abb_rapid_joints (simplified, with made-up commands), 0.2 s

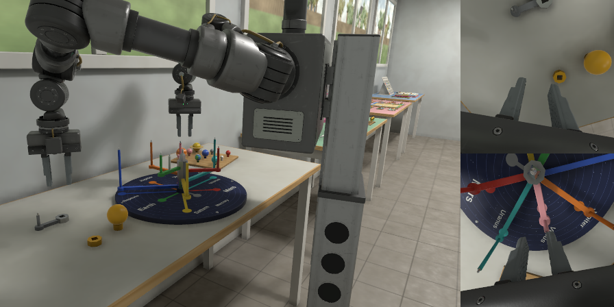R joints 113 20 -113 123 -66 11 -109, 432 -141 205, 0 0 -100, 87 50 0, 26. L joints 111 38 -126 96 -66 14 -85, 546 338 167, -1 0 -100, -78 -63 1, 32. Torso joints 716. Base. Camera -94 995 469, 29 -92 -26, -95 -30 3
T_ROB_R: MoveAbsJ [113.2,20.0,-112.6,123.0,-66.5,10.6,-109.2], v10, fine, tool0;
T_ROB_R: g_MoveTo 26.1;
T_ROB_L: MoveAbsJ [110.8,37.8,-126.0,96.1,-66.0,14.2,-85.2], v10, fine, tool0;
T_ROB_L: g_MoveTo 32.2;
Set_torso [716.4];
Set_base [0.0,0.0,0.0];

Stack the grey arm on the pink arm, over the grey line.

T_ROB_R: MoveAbsJ [116.0,29.8,-115.4,123.7,-68.0,12.3,-118.8], v400, fine, tool0;
T_ROB_L: MoveAbsJ [103.6,30.3,-126.2,82.9,-62.2,15.0,-114.0], v400, fine, tool0;
